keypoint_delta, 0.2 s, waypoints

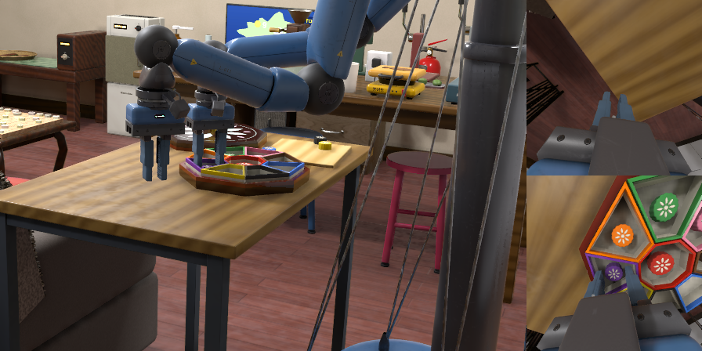R -98 433 1708, 0 100 0, 91 0 41, 39. L -175 380 1386, 0 100 0, 91 0 41, 16. Base. Camera 480, 1 26 97, 100 -5 0

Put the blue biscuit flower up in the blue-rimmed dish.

R500471500 L500500500 B500500500
